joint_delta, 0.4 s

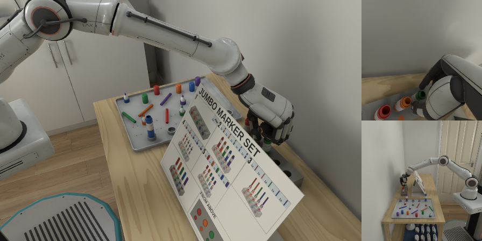R joints 38 51 63 -35 37 31, 699 -530 102, 2 -1 -100, 50 -86 2, 20, tips 21 37 177, 21 96 178, 9 61 105, -14 57 94, -31 56 85. Torso joints 496. Base. Camera 130 -900 715, 44 63 -64, 79 -61 -6

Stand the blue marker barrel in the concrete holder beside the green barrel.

R497451483506576452501t500500500i500499500m500500500r500500500l500500500
